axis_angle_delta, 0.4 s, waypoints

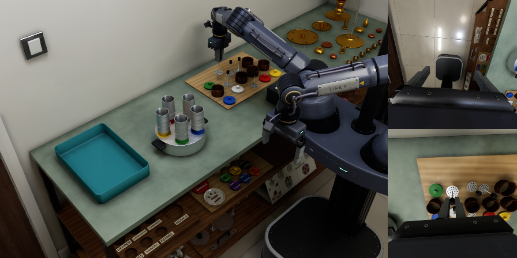R 6 -749 940, 0 -1 -100, -100 -6 0, 12. L 445 -33 1129, 0 0 -100, 0 -100 0, 110. Base. Camera 1230 483 2011, -49 -57 -66, -75 66 -2

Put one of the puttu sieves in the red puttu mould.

right position: 4.1 1.2 7.9; rotation: 0.26 -0.93 -0.25 0.1; gripper: 0.0
left position: 0.0 0.0 0.0; rotation: -0.80 -0.61 -0.02 0.1
base: 0.0 0.0 0.0
